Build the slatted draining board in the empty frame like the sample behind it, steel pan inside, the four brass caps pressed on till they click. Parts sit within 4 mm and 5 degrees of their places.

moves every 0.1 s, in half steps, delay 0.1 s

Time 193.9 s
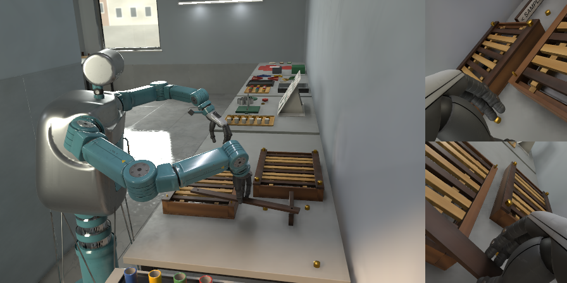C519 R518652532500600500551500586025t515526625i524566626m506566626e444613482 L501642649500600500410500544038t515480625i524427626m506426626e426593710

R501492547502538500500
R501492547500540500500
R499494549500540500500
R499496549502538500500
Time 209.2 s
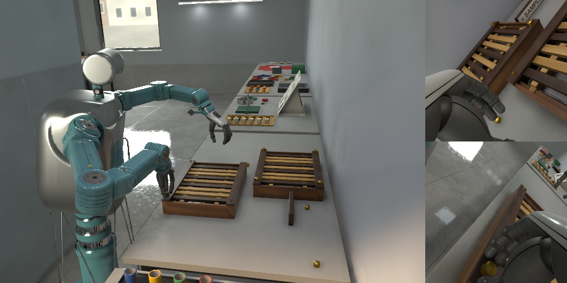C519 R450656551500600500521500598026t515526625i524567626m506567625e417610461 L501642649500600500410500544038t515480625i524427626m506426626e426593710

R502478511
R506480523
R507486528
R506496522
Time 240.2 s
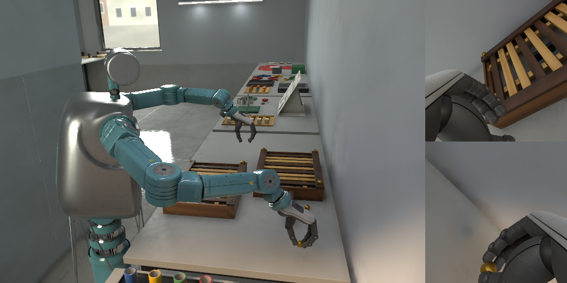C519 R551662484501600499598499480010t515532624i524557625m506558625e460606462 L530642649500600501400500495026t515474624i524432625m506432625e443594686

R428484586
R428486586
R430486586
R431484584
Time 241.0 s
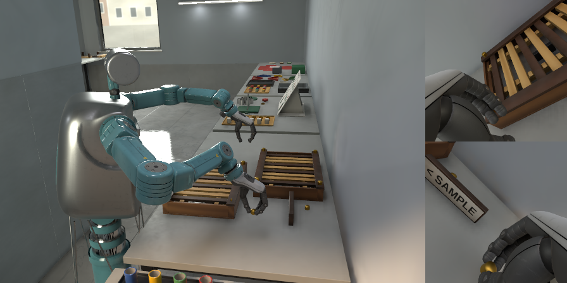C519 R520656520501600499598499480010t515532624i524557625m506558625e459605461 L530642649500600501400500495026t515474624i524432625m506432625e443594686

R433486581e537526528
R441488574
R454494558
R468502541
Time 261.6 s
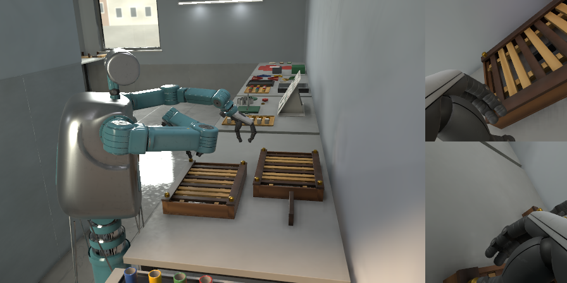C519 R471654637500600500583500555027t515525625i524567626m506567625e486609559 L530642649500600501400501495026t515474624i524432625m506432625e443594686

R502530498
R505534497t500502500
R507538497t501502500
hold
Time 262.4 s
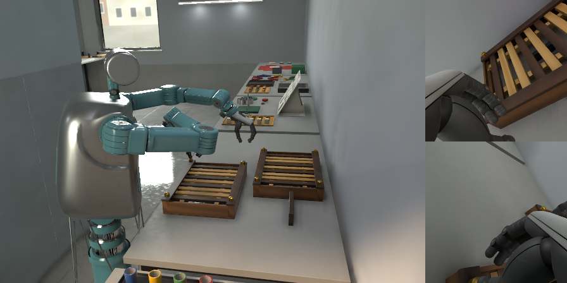C519 R472654637497600499583503556026t515526624i524567626m506568625e487610558 L530642649500600501400500495026t515474624i524432625m506432625e443594686

hold
hold
R498498498501502496500
R495492493499502494500
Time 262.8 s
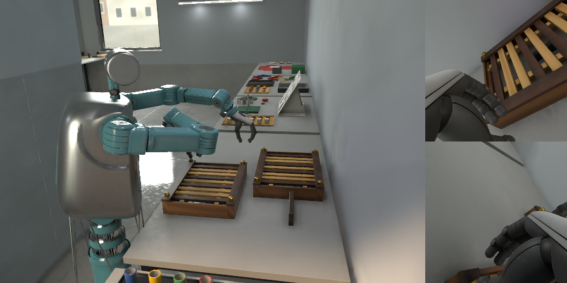C519 R471654637499600500583501555026t516527624i524567626m506568625e486610558 L530642649500600501400500495026t515474624i524432625m506432625e443594686

R486492487
R479498484t499500500
R480510486 L500500500
R485520491
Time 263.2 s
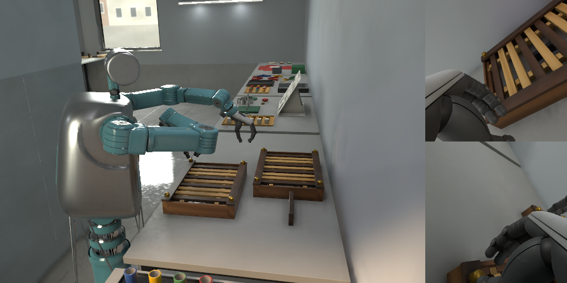C519 R468654634501600500583499555026t515527624i524567626m506568625e486610558 L530642649500600501400500495026t515474624i524432625m506432625e443594686

R491522496
R496520497
R500512500
hold
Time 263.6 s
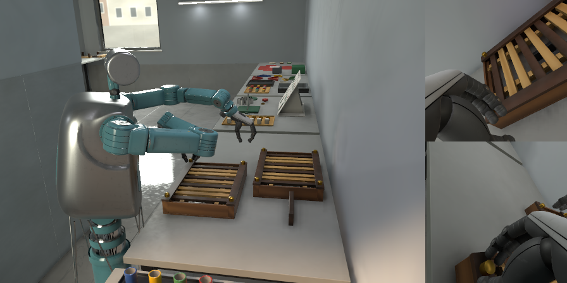C519 R467658633501600499584499555026t515527624i524567626m506568625e486612558 L530642649500600501400500495026t515474624i524432625m506432625e443594686

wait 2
Rt500504500i500494500m500495500
hold
Rt500504500i500494500m500495500
Rt500503500i500494500m500495500
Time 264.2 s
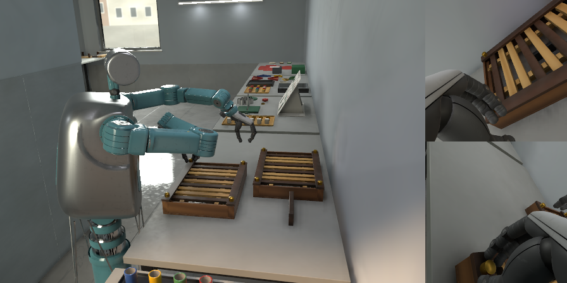C519 R467658633501600499583500555017t515530624i524562626m506563625e486612558 L530642649500600501400500495026t515474624i524432625m506432625e443594686

Rt500503500i500494500m500495500
Rt500503500i500498499m500495500
Rt500499500m500495500
Rt500502500i499496499m500499500
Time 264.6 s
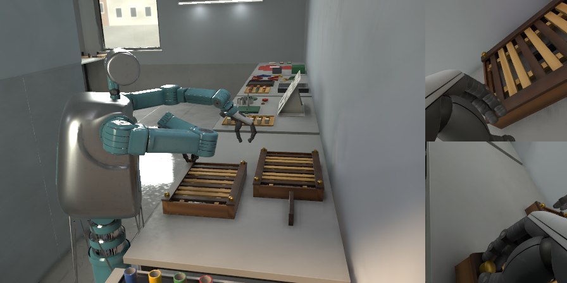C519 R467658634501600499584499555013t515531624i525560625m506558626e486612558 L530642649500600501400500495026t515474624i524432625m506432625e443594686

Rt500506498i499493498m500498498
Rt501510497i498492498m500497497
Rt501510497i498492498m500496498
R500496498t501507498i498493498
R500494498
Rt501508498
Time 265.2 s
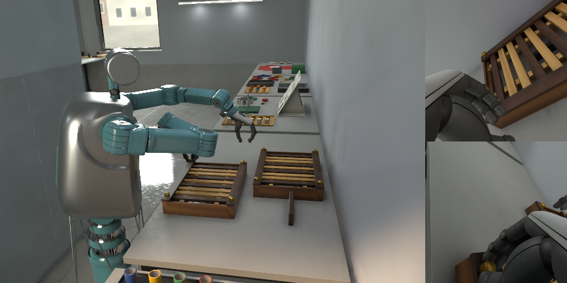C519 R467657633501600499583500555011t515533624i524559626m506558625e486612558 L530642649500600501400500495026t515474624i524432625m506432625e443594686

Rt500509497i498492497
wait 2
Rt500504499i499496499m500498499
Rt501500500i501500500m500499500
Rt500499500i500501500m500501500
Rt500498500i500501500m500502500
Rt500498500i499502500m500502500
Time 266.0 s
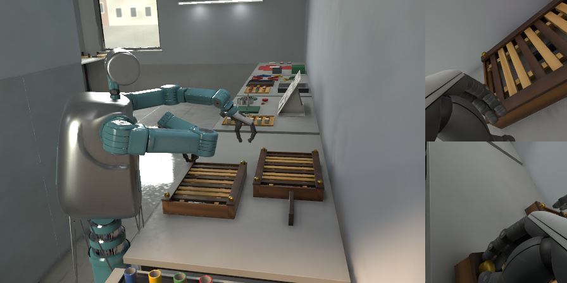C519 R467657633501600499583500555014t515532624i525561626m507560626e486612558 L530642649500600501400500495026t515474624i524432625m506432625e443594686

R500500500t500497500i499502500m500503500
Rt500492500i500511499m500509500
Rt500490500i500511499m500511500
Rt500493500
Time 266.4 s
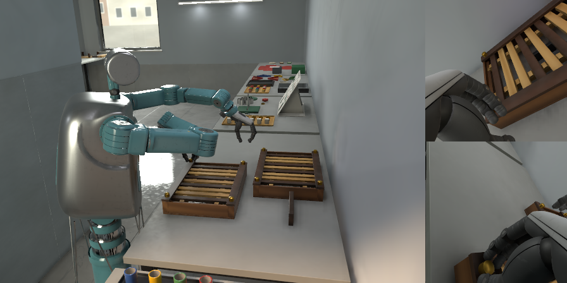C519 R467657633501600499583500555025t515526624i524567626m507566626e486612558 L530642649500600501400500495026t515474624i524432625m506432625e443594686

hold
hold
Ri500499500
R500494500i500499500
R500484500
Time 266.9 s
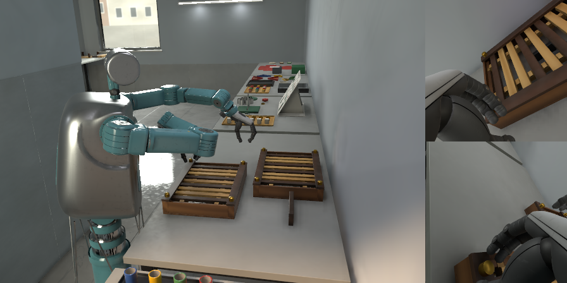C519 R467657633501600499583500555036t515521624i524572625m507572626e486612558 L530642649500600501400500495026t515474624i524432625m506432625e443594686

R501470496e504478499
R502456490e509464496
R506450471e520448479
R513452443e527452454
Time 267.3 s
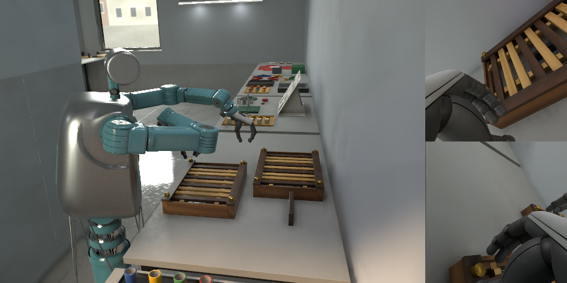C519 R467649632501600500583499555036t515521624i524572625m507572626e488605556 L530642649500600501400500495026t515474624i524432625m506432625e443594686

R519458422e529464432
R519466412e530456418
R520472408500500500500e525458411
R522474408e518472406
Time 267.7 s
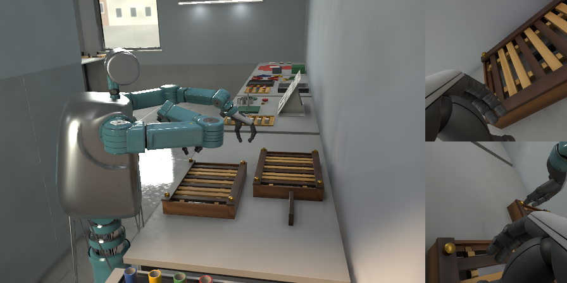C519 R472640612501600500583499555036t515521624i524572625m507572626e494596540 L530642649500600501400500495026t515474624i524432625m506432625e443594686

R519474410e510484404
R518476416e503488409
R516480430e499490420
R512486447e496492438
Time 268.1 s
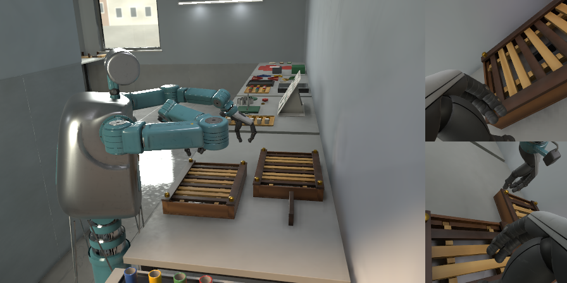C519 R475636596501600501583499555036t515521624i524572625m507572626e496593520 L530642649500600501400500495026t515474624i524432625m506432625e443594686

R508490467
R503496486
R500500498
hold
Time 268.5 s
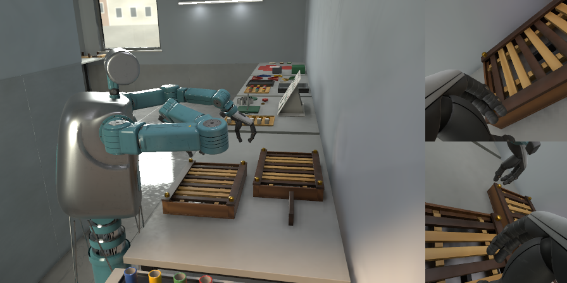C519 R477634590501600500583499555036t515521624i524572625m507572626e495592515 L530642649500600501400500495026t515474624i524432625m506432625e443594686

hold
hold
hold
hold
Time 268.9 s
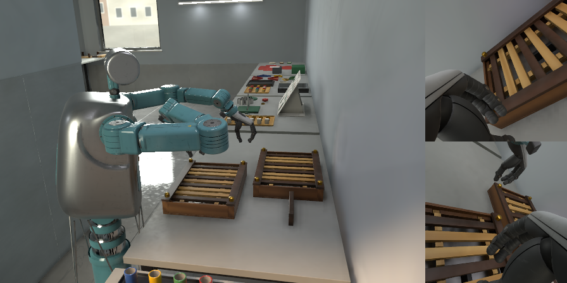C519 R477634590501600500583499555036t515521624i524572625m507572626e495592515 L530642649500600501400500495026t515474624i524432625m506432625e443594686

hold
hold
hold
hold
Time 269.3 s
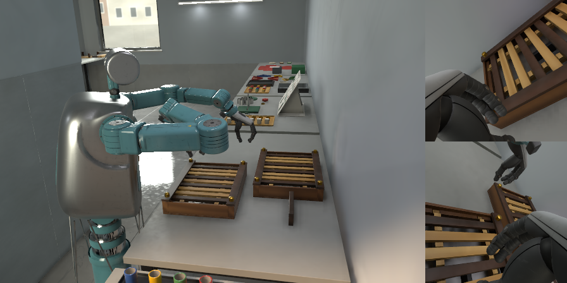C519 R477634590501600500583499555036t515521624i524572625m507572626e495592515 L530642649500600501400500495026t515474624i524432625m506432625e443594686

done
